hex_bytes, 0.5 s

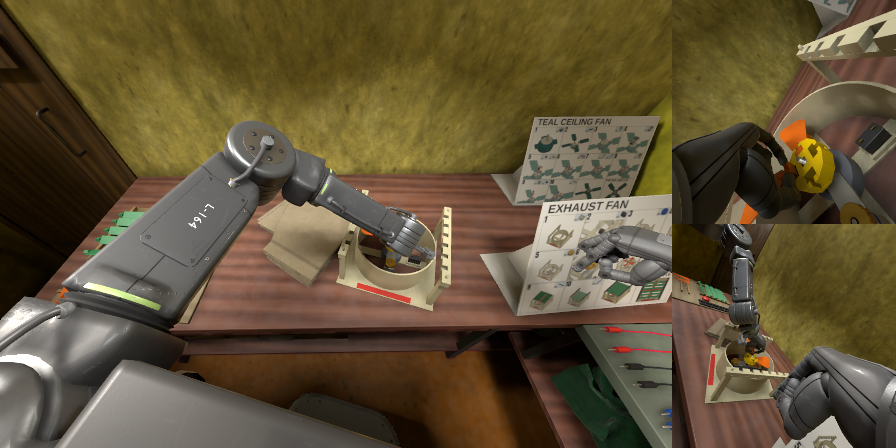R 396 333 198, -26 95 16, -51 -27 82, 0, tips 18 37 68, 14 40 105, 5 37 63, -9 34 55, -19 32 50. L 144 520 410, -16 97 20, -32 14 -94, 4, tips 16 -26 91, 17 -49 92, 5 -38 53, -9 -36 47, -18 -35 43. Base. Head 14 49. Camera 1416, 0 75 66, 100 0 0

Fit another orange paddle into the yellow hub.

800800800800800800FFF80080080080080080080080080080080080080080080080081382E6F59147EFFFF800800800800800800800800800800800800800800800800800800800800
